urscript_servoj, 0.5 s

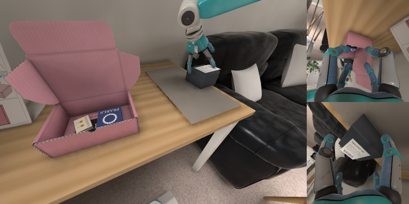R joints 70 62 -81 86 62 -94 41, 509 -469 876, 0 -58 -82, 100 1 0, 126, tips 0 -73 123, 72 0 123, 0 73 123, -73 0 123. L joints 14 64 -15 124 86 -66 -74, 389 259 906, 25 -60 -76, 46 76 -45, 50, tips 0 32 123, 31 0 123, 0 -32 123, -32 0 123. Torso joints 433. Base. Head -26 39. Camera 153 -38 1036, 69 -34 -63, -44 -90 0
servoj([1.2289, 1.0801, -1.4173, 1.4932, 1.0791, -1.6489, 0.7154]) # right
rq_move(0) # right
set_thumb([0.000, -0.073, 0.123]) # right
set_index([0.072, 0.000, 0.123]) # right
set_middle([0.000, 0.073, 0.123]) # right
set_ring([-0.073, 0.000, 0.123]) # right
servoj([0.2388, 1.1213, -0.2550, 2.1693, 1.5013, -1.1475, -1.2838]) # left
rq_move(154) # left
set_thumb([0.000, 0.032, 0.123]) # left
set_index([0.031, 0.000, 0.123]) # left
set_middle([0.000, -0.032, 0.123]) # left
set_ring([-0.032, 0.000, 0.123]) # left
set_torso([0.433])
set_base([0.000, 0.000, 0.0000])
set_head([-0.4579, 0.6870])

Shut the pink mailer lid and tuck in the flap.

servoj([1.1516, 1.0557, -1.4336, 1.4104, 1.0281, -1.5496, 0.6951]) # right
set_index([0.073, 0.000, 0.124]) # right
set_middle([0.000, 0.072, 0.123]) # right
set_ring([-0.073, 0.000, 0.124]) # right
rq_move(153) # left
set_index([0.032, 0.000, 0.123]) # left
set_middle([0.000, -0.031, 0.123]) # left
set_ring([-0.031, 0.000, 0.123]) # left
set_base([0.000, 0.000, -0.0001])
set_head([-0.4558, 0.6868])
